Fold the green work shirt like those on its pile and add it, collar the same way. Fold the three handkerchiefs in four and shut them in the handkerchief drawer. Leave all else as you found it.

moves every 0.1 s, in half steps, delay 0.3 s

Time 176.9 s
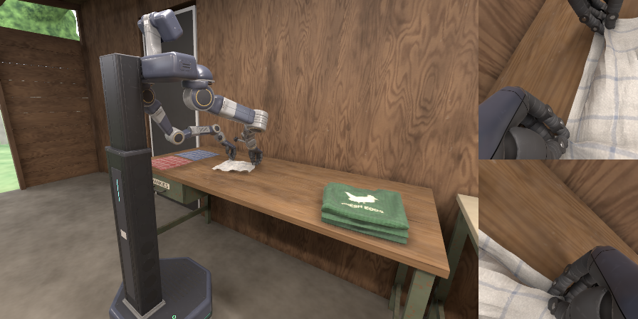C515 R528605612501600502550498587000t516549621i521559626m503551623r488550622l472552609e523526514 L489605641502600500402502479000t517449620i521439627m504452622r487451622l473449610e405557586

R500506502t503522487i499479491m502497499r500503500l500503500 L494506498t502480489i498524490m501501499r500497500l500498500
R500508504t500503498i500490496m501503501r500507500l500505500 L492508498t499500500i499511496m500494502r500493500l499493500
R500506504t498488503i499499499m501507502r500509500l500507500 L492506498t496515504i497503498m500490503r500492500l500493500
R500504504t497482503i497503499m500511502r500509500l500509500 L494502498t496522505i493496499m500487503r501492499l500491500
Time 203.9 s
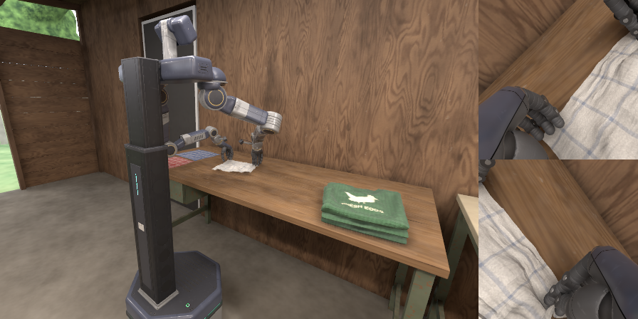C515 R530608617500600502510498599000t514559620i522551626m504548625r487547621l472549609e540528518 L483604633504600504429506430046t515483624i521422625m504423625r487423622l472420609e398574573

hold
L514502513
L525508525
R498502498 L519514519
L506518506
L498516500
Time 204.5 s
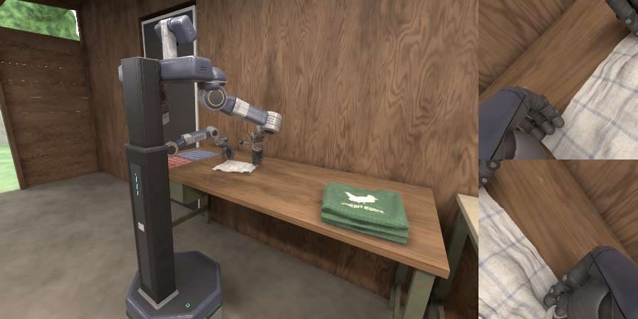C515 R530608617500600502510498599000t514559620i522551626m504547625r487547621l472549609e540528518 L486605636504600503429505430046t515483624i521422625m504423625r487423622l472420609e401573575

L498512498
L498510498t500500501
hold
hold
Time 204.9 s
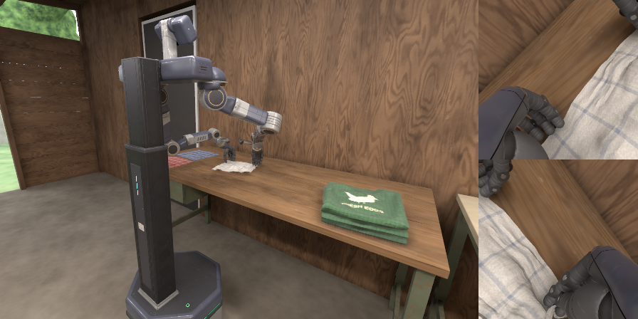C515 R530608617500600502510498599000t514559620i522550626m504547625r487547621l472549609e540528518 L487607637504600504429506430046t515484624i521422625m504423625r487423622l472420609e401573576

L496512498
hold
Lt501497500i500501500m500501500r500505500l500506500
Lt501492499i500504500m500502500
L494512498t501486498i500506499m500504499
Lt501485498i500507499m500504499r500502500
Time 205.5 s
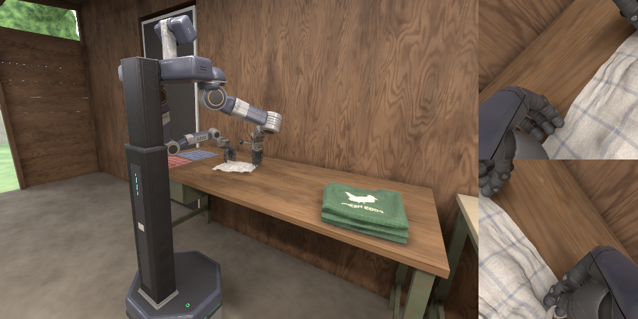C515 R530608617500600502510498599000t514559620i522550626m504547625r487547621l472549609e539528518 L487607637504600503429505430047t514484624i521422625m504423625r487423622l472420609e401573576

L496510498t501488498i500506499m500504499r500503500l500502500
Lt501495499i500504500m500504500r500504500l500504500
Lt500500501i500501501r500504500l501504500
Lt500503502r500503500l501504500
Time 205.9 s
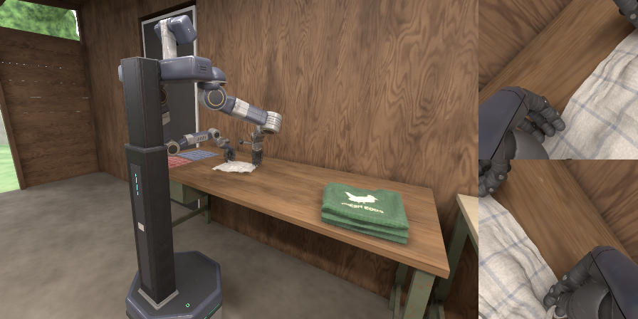C515 R530608617500600502510498599000t514559620i522550626m504547625r487547621l472549609e539528518 L487608637504600503429505430026t515470622i521430624m504427624r487429622l472426609e401573576

Lt500504502r500502500
Lt500505501i500499500r500500499l500501500
L496508496t500508501i500498500m500498500r500497500l500497500
Lt500510502i500497501m500497501r500494500l500494500
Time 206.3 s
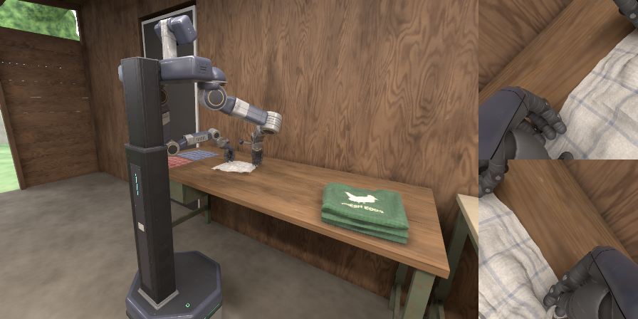C515 R530608617500600502510498599000t514559620i522550626m504547625r487547621l472549609e540528518 L487608637504600504429506430023t515469623i521431625m504430624r487433622l473431609e401573576

Lt500510502i500497500
Lt500511502
Lt500510502i500501500m500501500r500501500l500501500
L494508496t500511502r500501500l500501500
Lt500506502i500502500m500503500r500503500l500502500
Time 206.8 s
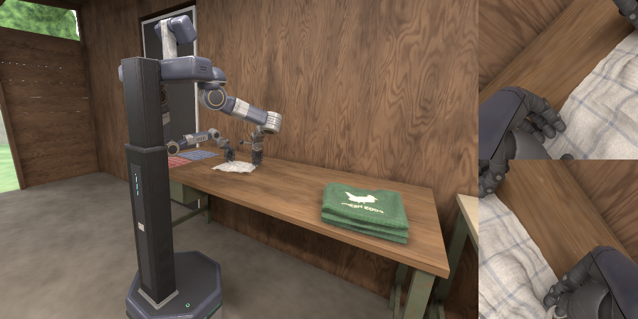C515 R530608617500600502510498599000t514559620i522550626m504547625r487547621l472549609e540528518 L487608637505600504429506430030t515472623i521428625m504428625r487427622l473426609e401573575

Lt500500501m500501500r500505500l500505500
L494510496t501493499i500504499m500502499
L494510496t501487497i500507499m500503499r500504500l500504500
Li500506499m500503499
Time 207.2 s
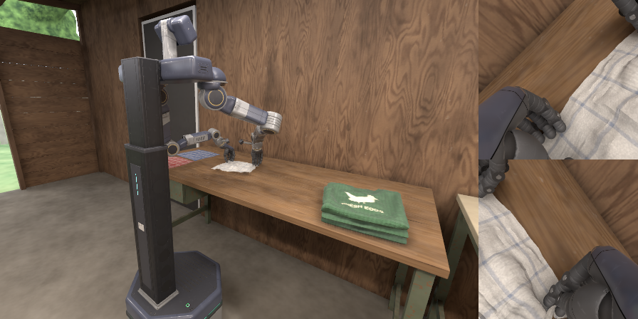C515 R530608617500600502510498599000t514559620i522550626m504547625r487547621l472549609e540528518 L487607636504600504429506430030t515474624i521430625m504430625r487431622l473428609e401573575

Lt501492498i500505499m500503499r500502500l500502500
L496504498t500497500m500503500r500502500l500503500
Lt500502501i500501500r500503500
L496504498t499504502i500499501m500501501l500502500
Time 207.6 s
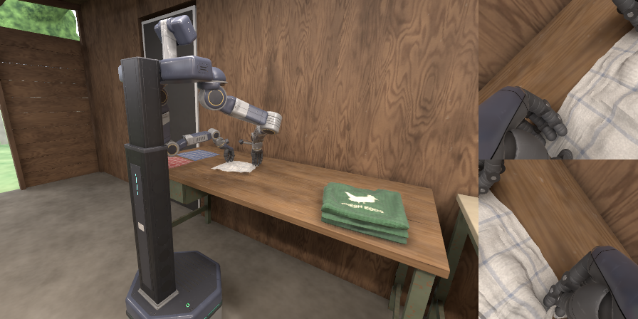C515 R530608617500600502510498599000t514559620i522550626m504547625r487547621l472549609e540528518 L486608636504600504429506430014t516462621i521436624m504433624r487434622l473432609e400573575

Lt499505502r500502500l500502500
Lt499506502r500501500l500501500
L496506496t499509503i500499501m500501501r500497500l500498500
L494506496t500504501m500499500r500501500l500501500
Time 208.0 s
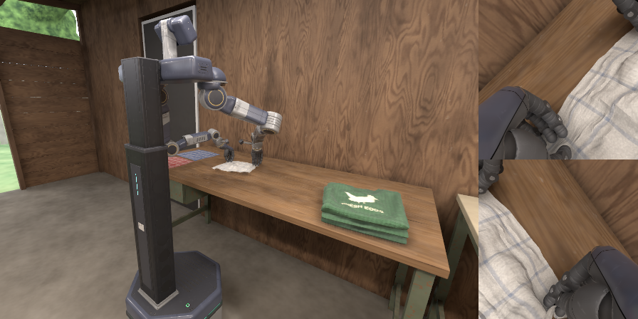C515 R530608617500600502510498599000t514559620i522550626m504547625r487547621l472549609e540528518 L486608636505600504429506430011t516462622i521437624m504435624r487437622l472435609e400573575

Lt500499500i500503499m500501500r500502500l500502500
Lt500499500i500503499r500503500l500503500
Lr500502500
L496506498t500496499i500503499m500502499
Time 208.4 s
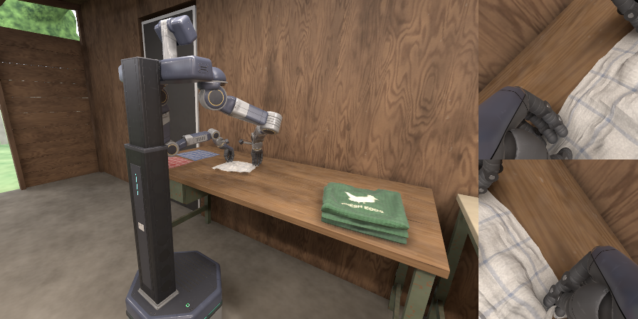C515 R530608617500600502510498599000t514559620i522550626m504547625r487547621l472549609e540528518 L486608636505600504429506430013t516463622i521436625m504435625r487438622l472436609e400573575

L496506496t500493498i500504499m500503499
hold
Lt500497499l500501500
L496504498t500500501r500501500
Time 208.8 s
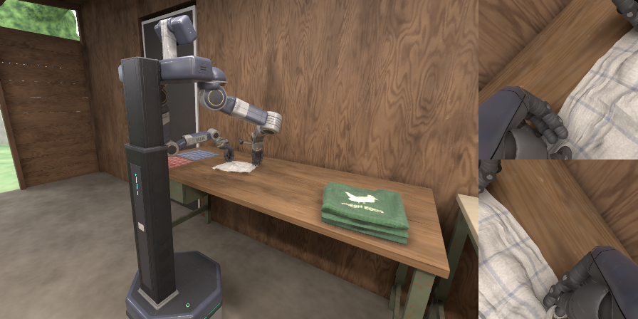C515 R530608617500600502510498599000t514559620i522550626m504547625r487547621l472549609e540528518 L486608636504600504429506430005t516459621i521441624m504437624r487440622l472438609e400573574

Lt500503502i500499501m500500501
Lt500504502r500501500l500501500
Lr500502500l500502500
Lt499504502
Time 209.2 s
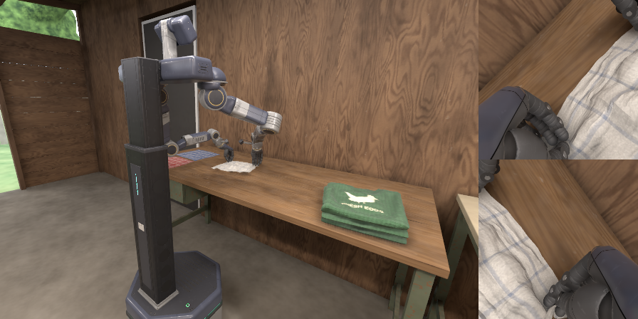C515 R530608617500600502510498599000t514559620i522550626m504547625r487547621l472549609e540528518 L486608636505600504429506430003t516457622i521441624m504438624r487441622l472439609e400573574

Lt499505502i500499501
Li500498501r500501500
Lr500501500l500501500
Li500499500m500501500
Lt499505501r500501500
hold
Lt499506502
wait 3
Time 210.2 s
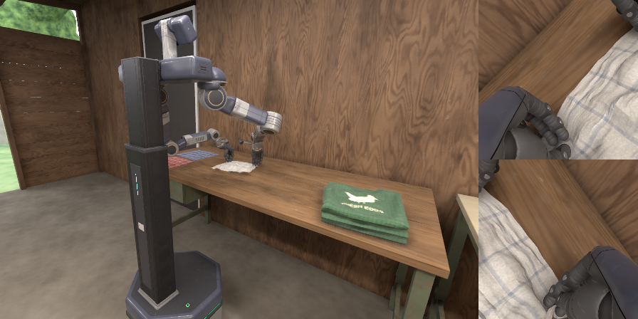C515 R530608617500600502510498599000t514559620i522550626m504547625r487547621l472549609e540528518 L486608636505600504429506430005t516459622i521440625m504439625r487444622l472442609e400573574

Lm500500501
hold
hold
Ll500501500
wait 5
Lr500498500l500498500
Lt500504501i500499500r500501500l501500500
Lt500498500i500501500m500502500r500501500
Lt501493498i500504499m500503499r500501500
Lt501491496i500506498m500504498
Lt501492497m500503499
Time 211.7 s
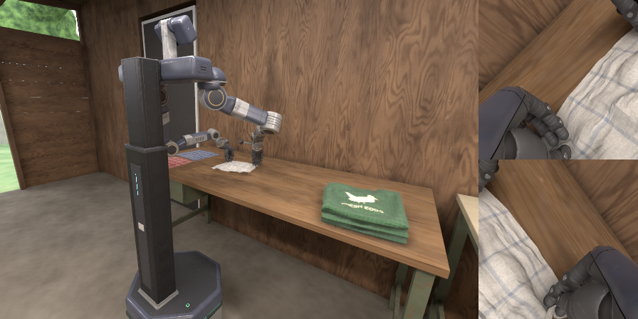C515 R530608617500600502510498599000t514559620i522550626m504547625r487547621l472549609e540528518 L486608636505600504429506430004t516459623i521440625m504440625r487444622l473442609e400573574

Li500504499r500501500
hold
hold
Ll500501500
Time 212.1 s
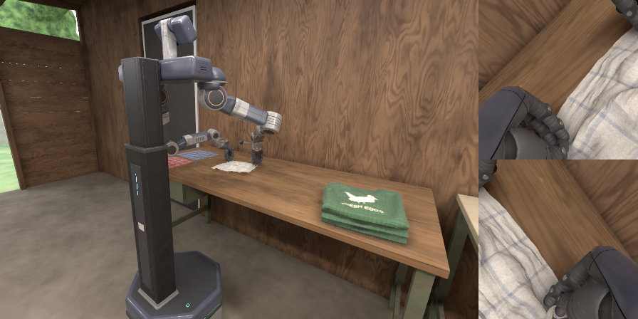C515 R530608617500600502510498599000t514559620i522550626m504547625r487547621l472549609e540528518 L486608636505600504429506430000t516453621i521443624m504443624r487445622l473442609e400573574

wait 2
R498496498 L496498496
R496490496 L496492494
R496486496502500500500 L496488494m500502500
R496484494e506490494 L496484496
R498484494504500498500e506490494 L496482496t500496499i500504499
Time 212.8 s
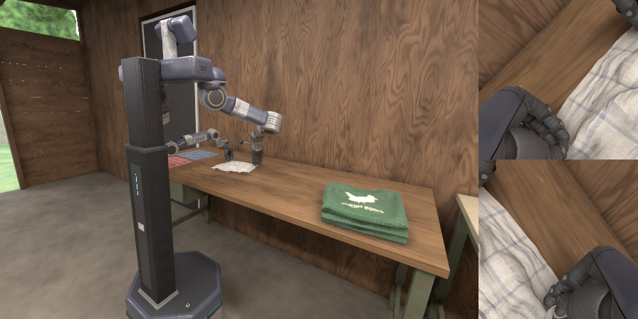C515 R530607616500600502510498599000t514559620i522550626m504547625r487547621l472549609e540528517 L485607635504600504429505430000t516453621i521444624m504443624r487445622l473443609e399574574

R496484496 L496484496r500501500l500501500
R496486496 L498484496
R496486496502500500500 L498484496t501495498i499505498m500502499
R496486496 L496484496r500501500l500501500
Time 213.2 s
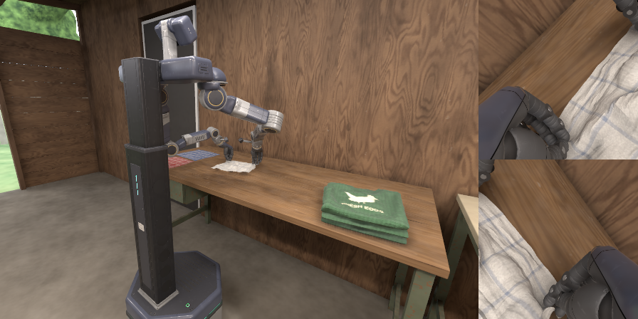C515 R529603616501600504510496599000t514559620i522550626m504547625r487547621l472549609e541526515 L485604634504600504429506430000t516453621i521443625m504444625r487446622l473444609e399574574

R498486494 L496486496
R496490496 L498492496
hold
hold
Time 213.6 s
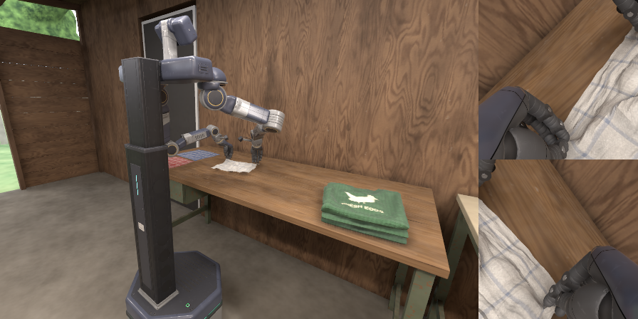C515 R529601615501600505510495599000t514559620i522550625m504547625r487547621l472549609e542525514 L485601634504600504429506430000t516452621i521443624m504444625r487447622l473445609e400574574

Rt501484505i499501499m500503500r500504500l500504500
Rt500484506m500503501
Rt500486506i500499498
Rt500493503i500496498m500499500
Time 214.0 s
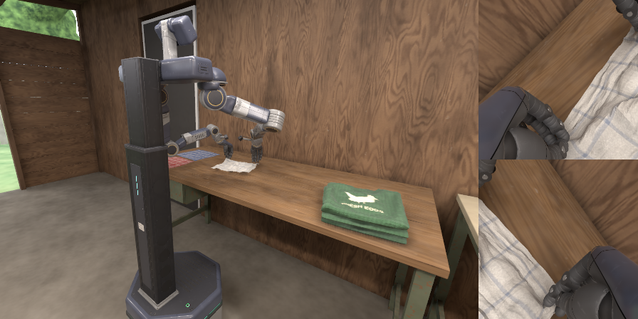C515 R529601615501600505510495599000t514557620i522551625m504549625r487549621l473551609e542525514 L485601634504600504429505430000t516452621i521443624m504444625r487447622l473445609e400574574

Rt499484505i501500500m499501501
Rt498484504
hold
hold
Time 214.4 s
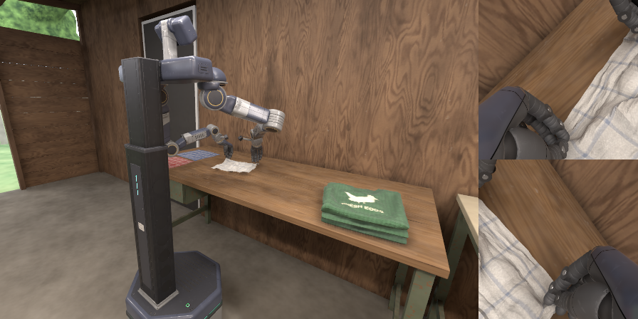C515 R529601615501600505510495599000t514557621i524551625m503549626r487551621l472553609e542525514 L485601634504600504429505430000t516452621i521443624m504444625r487447622l473445609e400574574

Rt498488503i501500501
hold
Rt497489503i501501501m500502501
Rt497489503
